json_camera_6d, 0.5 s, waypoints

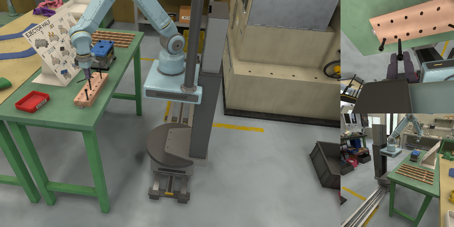R -395 -180 1208, -4 78 63, 13 -62 77, 12. Base. Camera 1597, 4 -77 -63
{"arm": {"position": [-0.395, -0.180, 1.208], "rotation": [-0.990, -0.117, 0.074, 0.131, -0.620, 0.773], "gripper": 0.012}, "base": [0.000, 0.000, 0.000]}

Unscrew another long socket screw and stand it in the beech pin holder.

{"arm": {"position": [-0.396, -0.171, 1.207], "rotation": [-0.990, -0.117, 0.074, 0.131, -0.621, 0.773], "gripper": 0.007}, "base": [0.000, 0.000, 0.000]}
